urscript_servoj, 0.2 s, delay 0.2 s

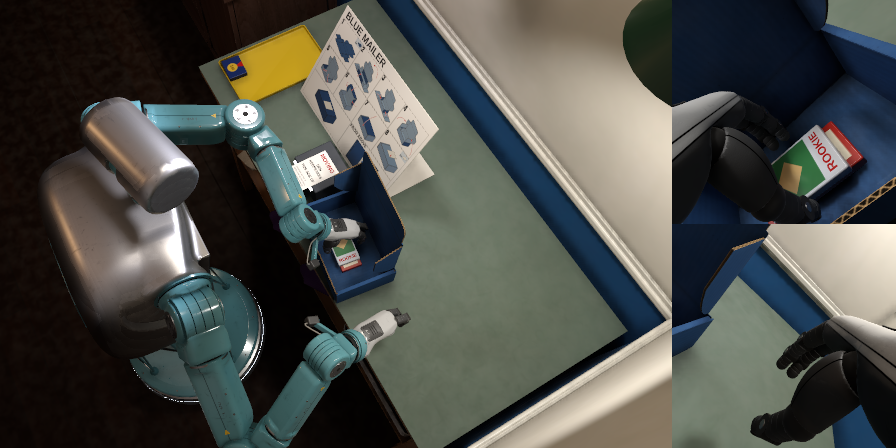R joints -8 55 44 137 60 -75 19, 439 -416 143, 27 1 -96, 96 1 27, 56, tips 15 12 125, 21 82 126, 4 82 126. L joints 92 -14 -92 82 43 -89 90, 480 -169 40, 0 0 -100, -99 13 0, 69, tips 15 -4 124, 21 -89 125, 4 -88 125. Torso joints 202. Base. Camera 198 -603 1407, 20 33 -92, 87 -49 1
servoj([-0.1441, 0.9569, 0.7751, 2.3871, 1.0483, -1.3164, 0.3273]) # right
rq_move(107) # right
set_thumb([0.015, 0.012, 0.125]) # right
set_index([0.021, 0.082, 0.126]) # right
set_middle([0.004, 0.082, 0.126]) # right
servoj([1.6095, -0.2478, -1.6077, 1.4293, 0.7423, -1.5483, 1.5633]) # left
rq_move(72) # left
set_thumb([0.015, -0.004, 0.124]) # left
set_index([0.021, -0.089, 0.125]) # left
set_middle([0.004, -0.088, 0.125]) # left
set_torso([0.202])
set_base([0.000, 0.000, 0.0000])

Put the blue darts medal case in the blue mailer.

servoj([-0.1440, 0.9574, 0.7735, 2.3872, 1.0471, -1.3159, 0.3282]) # right
servoj([1.7435, -0.1684, -1.5262, 1.6212, 0.8733, -1.6696, 1.6035]) # left
rq_move(71) # left
set_middle([0.004, -0.089, 0.125]) # left
